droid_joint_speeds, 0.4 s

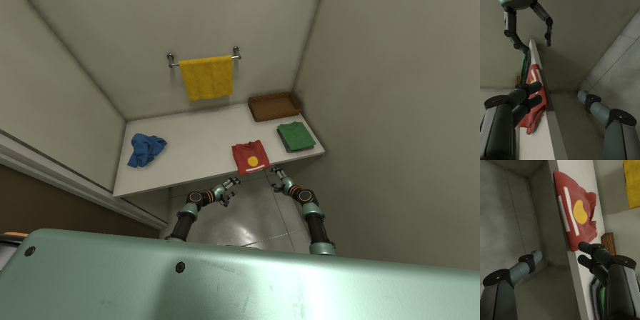R joints -6 2 80 59 -37 -53, 521 -135 28, 68 49 -54, 60 4 80, 55, tips 0 -37 145, 12 35 146, -12 35 146. L joints -10 -3 77 72 -47 -84, 452 53 16, 55 -71 -44, -44 20 -87, 55, tips 0 37 146, 12 -35 146, -12 -36 147. Torso joints 842. Base. Head 5 57. Camera 122 6 790, 54 5 -84, 9 -100 0

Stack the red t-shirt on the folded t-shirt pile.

[0.08, -0.10, -0.22, 0.26, 0.33, -0.91, 0.56, 0.000, 0.000, 0.000, 0.000, 0.000, 0.000, 0.000, 0.000, 0.000, 0.14, -0.09, -0.11, -0.07, 0.24, -0.33, 0.56, 0.000, 0.000, 0.000, 0.000, 0.000, 0.000, 0.000, 0.000, 0.000, 0.000, 0.000, 0.000, 0.000, 0.00, 0.00]
